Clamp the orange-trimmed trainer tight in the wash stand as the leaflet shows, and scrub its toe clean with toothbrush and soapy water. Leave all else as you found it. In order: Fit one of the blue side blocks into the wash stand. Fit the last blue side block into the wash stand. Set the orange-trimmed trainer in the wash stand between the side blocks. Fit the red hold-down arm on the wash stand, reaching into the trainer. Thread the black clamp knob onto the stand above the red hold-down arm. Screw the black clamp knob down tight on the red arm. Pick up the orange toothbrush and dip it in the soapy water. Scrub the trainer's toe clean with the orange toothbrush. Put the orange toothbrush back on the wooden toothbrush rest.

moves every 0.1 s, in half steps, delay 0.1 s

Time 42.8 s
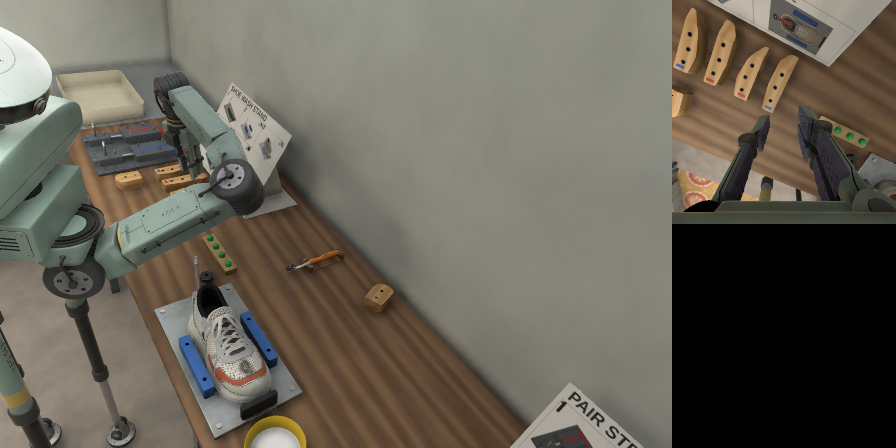C538 R418681536508599512586500450036e467640453

B469546505
B470545505
B470545505
B471543505
B471543505
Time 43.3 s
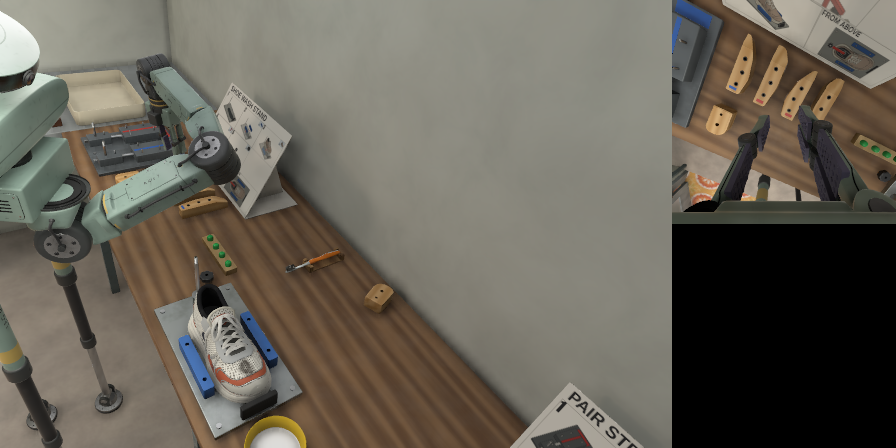C538 R400681561507599513587500451036e450640480

B472542505
B472541505
B473540505
B474539505
B476537504
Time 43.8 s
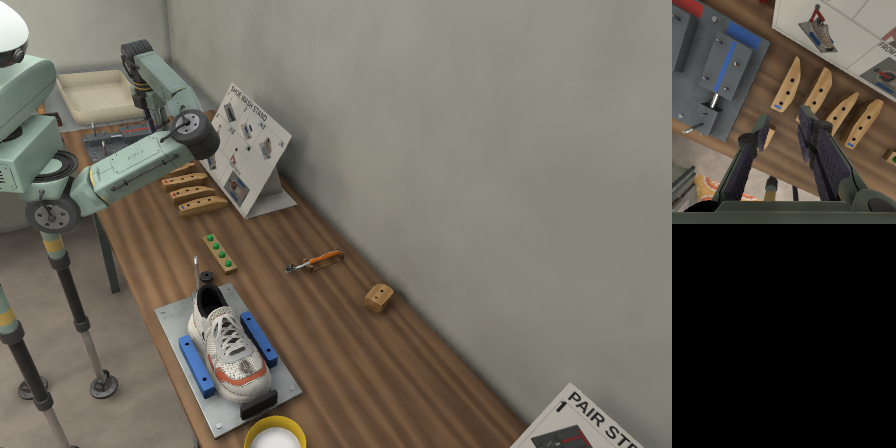C538 R382681585507599513588500453036e433640504

B477535504
B478533504
B479531504
B481529503
B482527503
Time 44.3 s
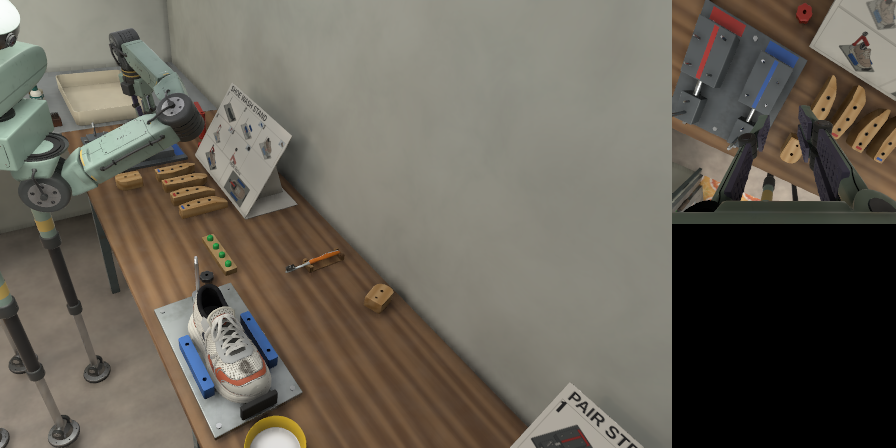C538 R367681603507599513589500454036e419640524

B483526503
B485523503
B486521502
B487518502
B489516502
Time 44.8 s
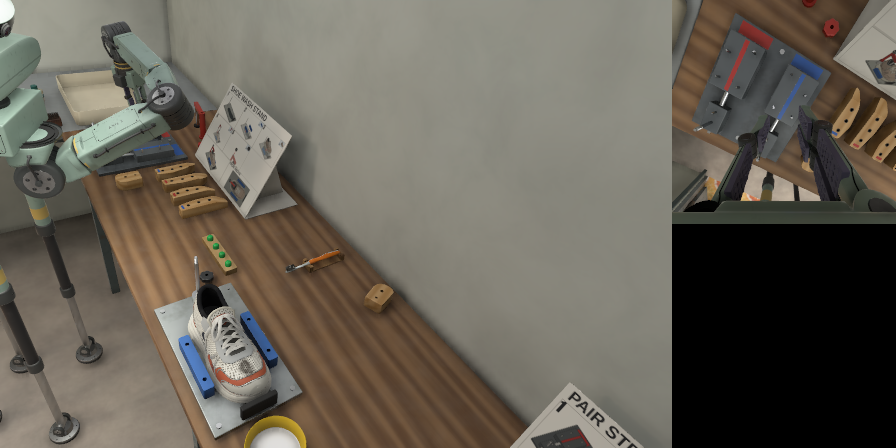C538 R357681616507599513589500455036e409640538

B491513502
B493512501
B494509501
B496506501
B498503500
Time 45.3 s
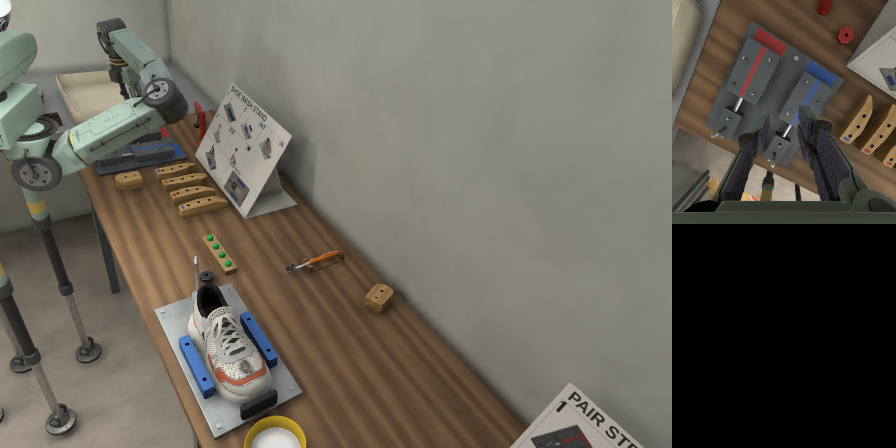C538 R351681623507599513590500456036e404640546

hold
hold
hold
hold
R507500508499512504500
R517500518500528506500
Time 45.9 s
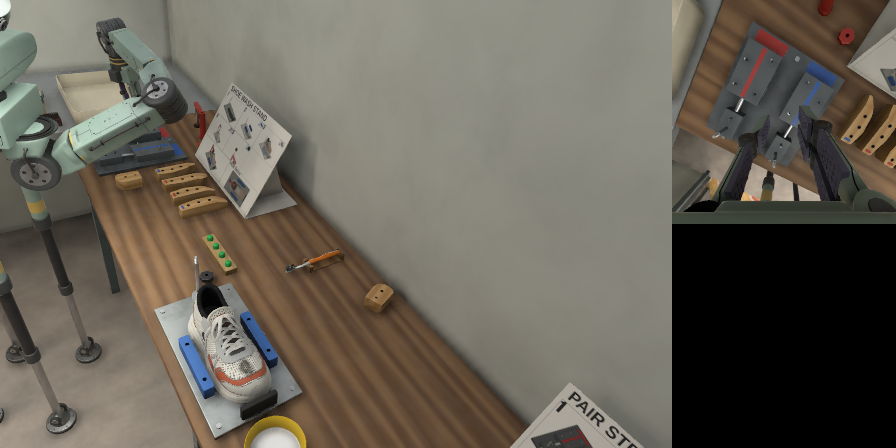C538 R351681623507599513590500456036e403640547

R529500528499544511500
R536500536501558515500
R540500541501564516500e504518511
R540500541501564515500e507534521
R540500543501566515500
